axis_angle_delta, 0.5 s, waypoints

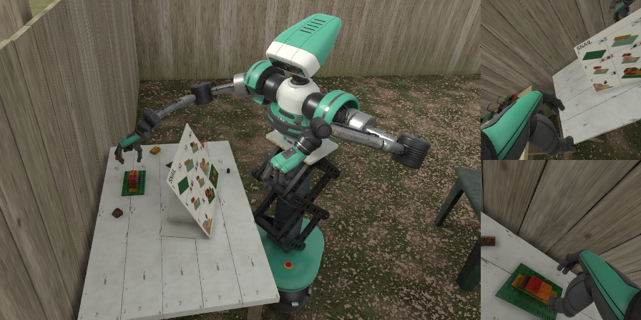R 650 -368 124, 0 -1 -100, 86 -51 1, 52, tips 14 13 124, 23 80 126, 6 81 125, -10 41 61, -22 40 56. L 435 294 320, 0 0 -100, -94 35 0, 53, tips 15 -13 124, 24 -81 126, 6 -81 125, -10 -40 66, -21 -39 60. Base. Camera 1129 893 1001, -55 -63 -55, -77 63 5

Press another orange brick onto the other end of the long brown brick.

right position: 0.0 0.1 0.6; rotation: 0.90 -0.43 0.04 1.1; gripper: 5.3; thumb: 0.1 0.0 0.0; index: 0.0 0.0 0.0; middle: 0.0 0.0 0.0; ring: 0.0 0.0 0.4; little: 0.1 -0.1 0.4
left position: 0.0 0.0 -0.1; rotation: -0.05 1.00 0.00 0.5; gripper: 5.3; thumb: 0.0 0.0 0.0; index: 0.0 0.0 0.0; middle: 0.0 0.0 0.0; ring: 0.0 0.0 0.0; little: 0.0 0.0 0.0
base: 0.0 0.0 0.0
